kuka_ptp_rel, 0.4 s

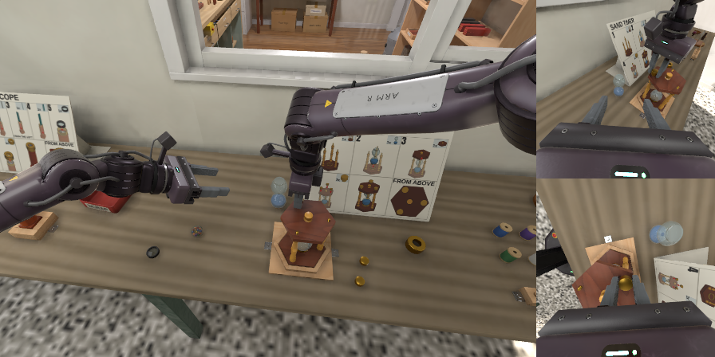R joints 114 3 -131 79 -54 30 -95, 542 -27 1008, 0 0 -100, 99 -13 0, 24. L joints 37 76 -46 116 -34 9 -112, 525 174 1073, 48 -70 -53, -82 -57 0, 64. Torso joints 809. Base. Head 6 47. Camera 136 11 1519, 68 7 -73, 10 -99 0

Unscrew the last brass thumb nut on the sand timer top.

R: PTP_REL {A1 2.78, A2 -1.95, A3 -4.66, A4 1.37, A5 6.04, A6 2.64, A7 -47.83}
R: GRIP(38.6)
L: PTP_REL {A1 -0.06, A2 0.03, A3 -0.02, A4 -0.02, A5 0.07, A6 0.04, A7 -0.04}
